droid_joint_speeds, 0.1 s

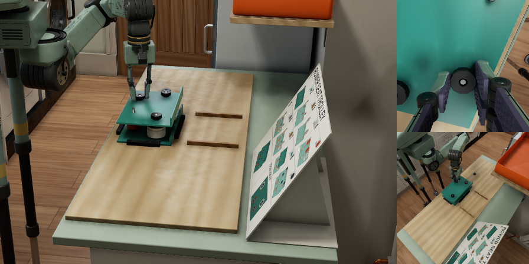R joints -73 104 58 138 56 100 7, 494 -4 97, 0 0 -100, -98 -19 0, 27. Torso joints 619. Base. Camera 617 -1782 796, 2 91 -42, 100 -2 2

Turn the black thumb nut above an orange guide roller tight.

[-0.03, 0.12, 0.02, -0.02, -0.05, -0.06, 2.07, 0.85, -0.002, 0.000, 0.000, 0.00]
